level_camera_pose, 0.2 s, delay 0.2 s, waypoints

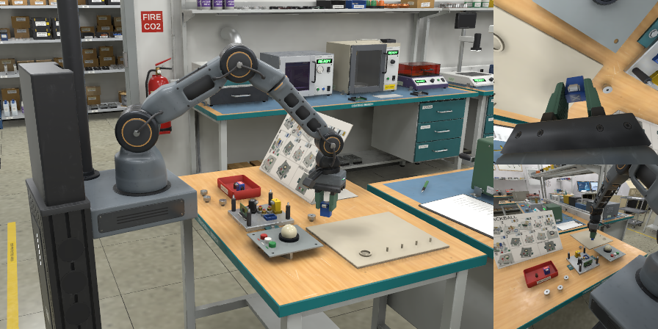R 232 569 1420, 1 100 0, -88 1 47, 29. Base. Camera 666, 0 30 95, 100 0 0
R558642605501600500412501547029 B500500500

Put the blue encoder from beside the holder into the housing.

R543639614501600500479500598021
